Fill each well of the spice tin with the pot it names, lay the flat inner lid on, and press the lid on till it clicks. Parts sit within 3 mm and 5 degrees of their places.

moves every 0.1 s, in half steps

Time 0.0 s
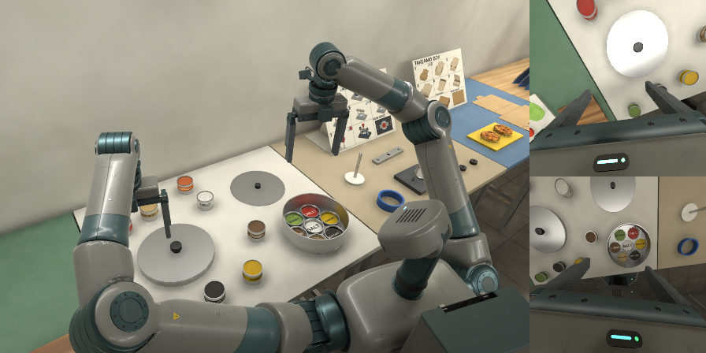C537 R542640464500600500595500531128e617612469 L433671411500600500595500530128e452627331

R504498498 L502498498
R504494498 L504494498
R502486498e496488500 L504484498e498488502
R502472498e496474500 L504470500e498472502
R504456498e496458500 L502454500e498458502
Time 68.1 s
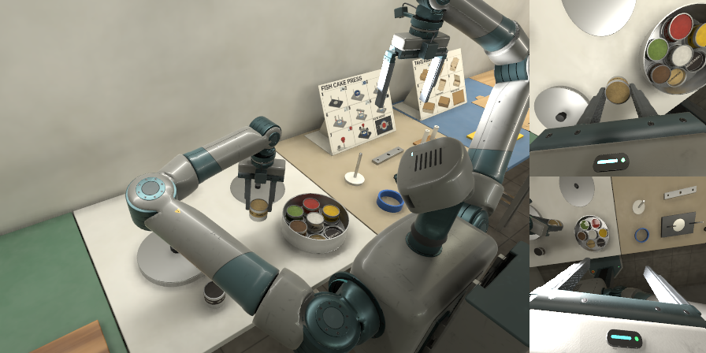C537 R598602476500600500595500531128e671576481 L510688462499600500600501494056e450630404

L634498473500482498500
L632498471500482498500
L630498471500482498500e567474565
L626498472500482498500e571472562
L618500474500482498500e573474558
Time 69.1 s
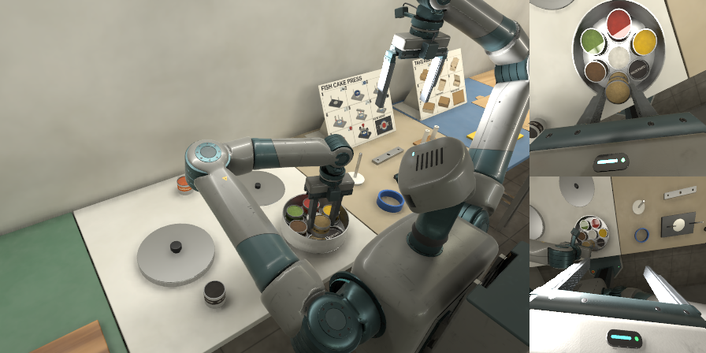C537 R598602476500600500595500531128e671576481 L555697453499600499597501523056e475625427

L504558496
L502532496
hold
hold
hold
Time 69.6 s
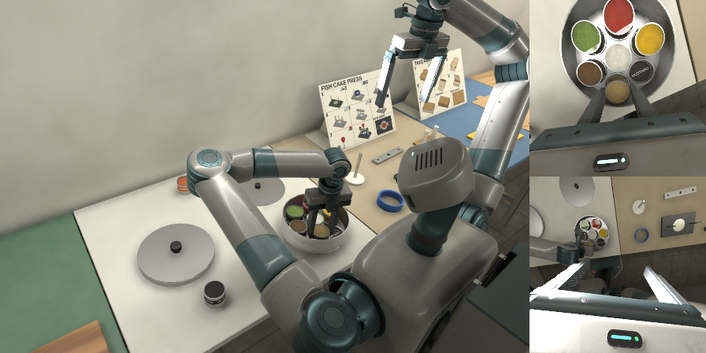C537 R598602476500600500595500531128e671576481 L556705453500600499597500524056e475630429

hold
hold
hold
L498498498
hold
L498498496
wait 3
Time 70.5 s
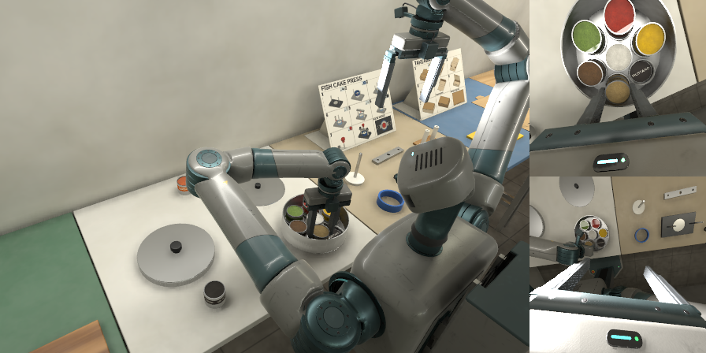C537 R598602476500600500595500531128e671576481 L556705453500600499597500524056e475630429

hold
L500500498
L498504498
L500508498
L500510498
L500512498
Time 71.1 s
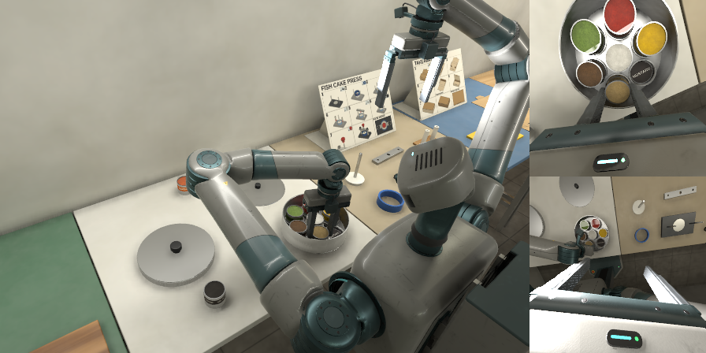C537 R598602476500600500595500531128e671576481 L555706453500600499597500524056e475631429

L500512498
L500512498
L500508496
L500504496
hold
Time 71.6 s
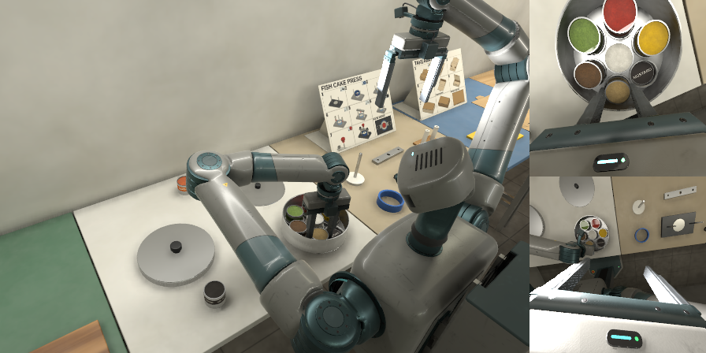C537 R598602476500600500595500531128e671576481 L555709453500600500597500524056e475633429

hold
L500500498500500500515
L500500498500500500507
hold
hold
L500494496
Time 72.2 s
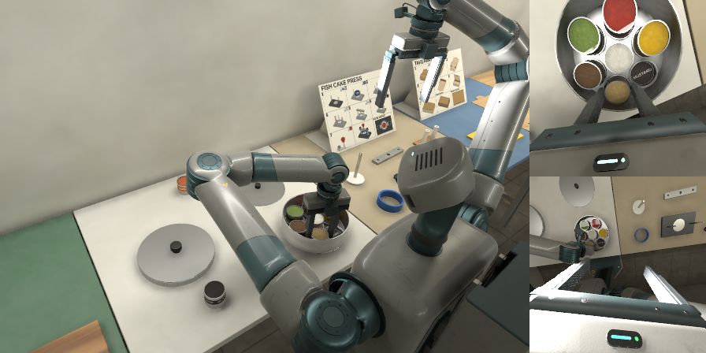C537 R598602476500600500595500531128e671576481 L555709453500600500597500524063e475633429

L500478496
L498458496
L494436495500498500500
L487426489
L472438478500496500500
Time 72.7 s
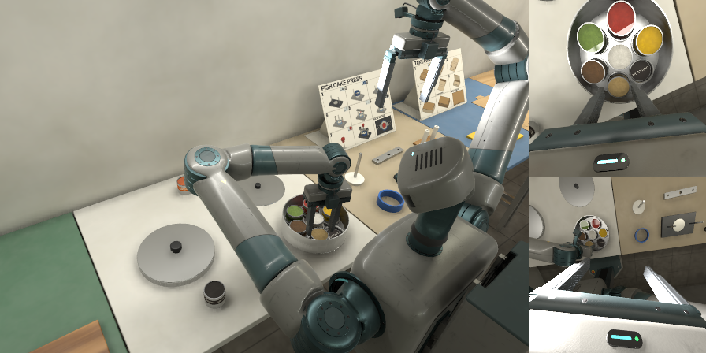C537 R598602476500600500595500531128e671576481 L555699452500600500597500525063e474627427

L453460466500496500500
L430482450500496500500
L411494437500496500500
L398498430500496500500
L396498426498494500500
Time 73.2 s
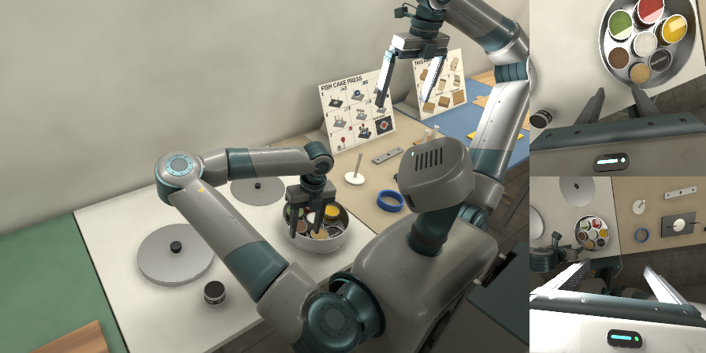C537 R598602476500600500595500531128e671576481 L541694443500600500596500528063e459625413

L396498426
L396500426498494502500
L394500426
L394500426500494500500
L394498426e438520357
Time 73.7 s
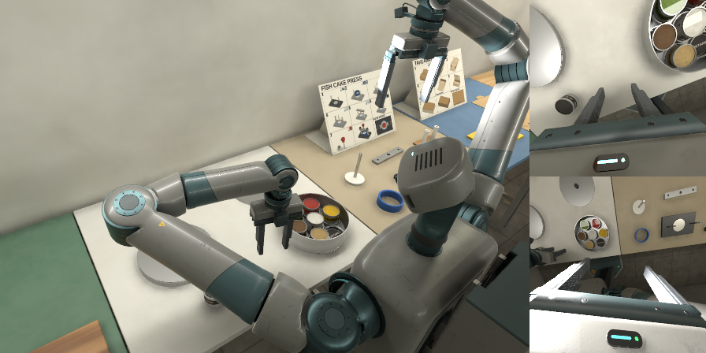C537 R598602476500600500595500531128e671576481 L515694426500600500595500532063e440629385

L396500426498494500500e446520352
L396500426
L396502428498496502500
L398504430500496502500
L404506434500494502500
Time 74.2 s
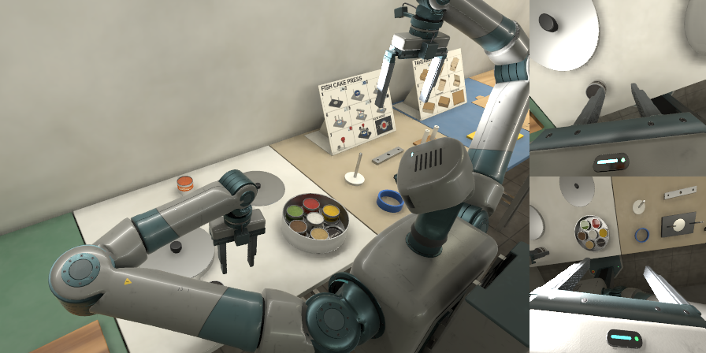C537 R598602475500600500595500531128e671576481 L491695410501600500594499535063e431635351

L421512444
L440518459498494502500
L466526477
L487528489
L500520496
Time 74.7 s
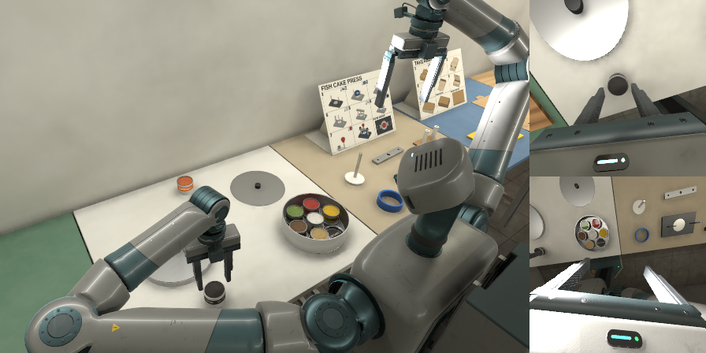C537 R597602475500600500595500531128e671576481 L479700401500600500592500538063e430641333

L502510498
hold
hold
L502498500
hold
hold
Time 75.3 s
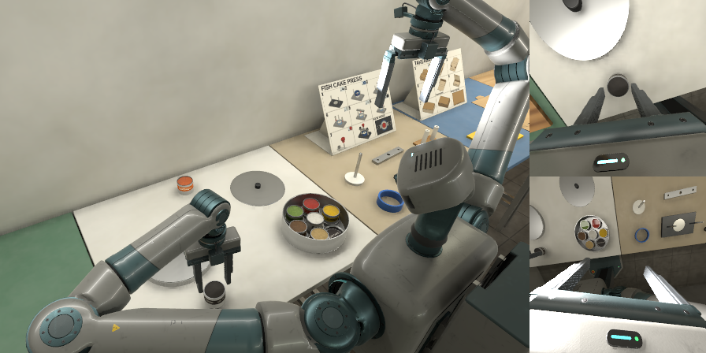C537 R597602475500600500595500531128e671576481 L479701401500600499592500538063e430642333

L504498500
L504498502
hold
hold
hold
L502518498500498500511
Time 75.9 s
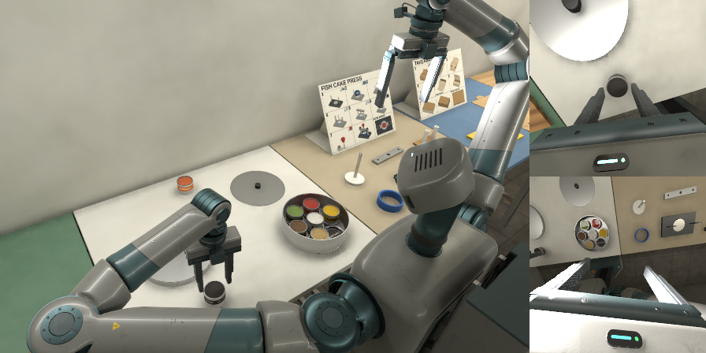C537 R597602475500600500595500531128e671576481 L479701402500600499592500538063e430642334

L502536498
L502548498500500500500
L500544498
L502530498
hold
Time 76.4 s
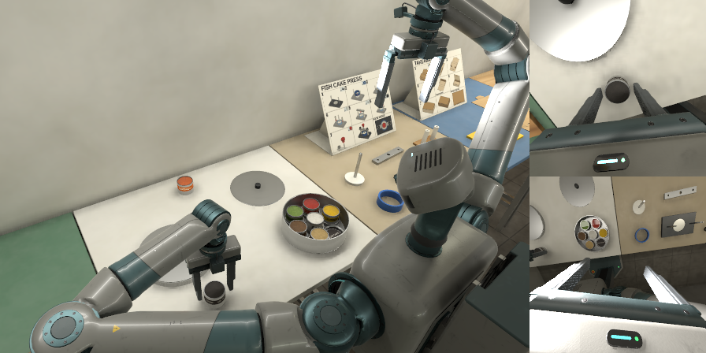C537 R597602475500600500595500531128e671576481 L479710402500600499592500539074e430646333

hold
hold
L500498500500500500460
L500498500500500500460
L502498498500500500460
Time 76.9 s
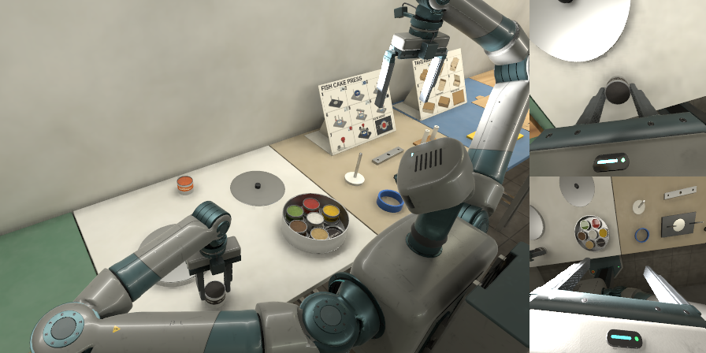C537 R597602475500600500595500531128e671576481 L479710402500600499592500538056e430647333

L502498498500500500490e500492498
L502496498500500500490
L504478500500500500490
L508456503502498500500
L523434514502492500500
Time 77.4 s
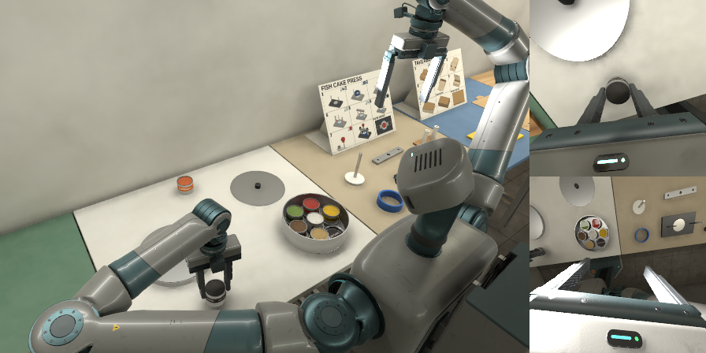C537 R597602475500600500595500531128e671576481 L480707402500600500592500539056e430644334

L542422527500486500500
L568424545498480500500
L589434557498478500500
L604452568500478500500
L610466571500480500500e534440652
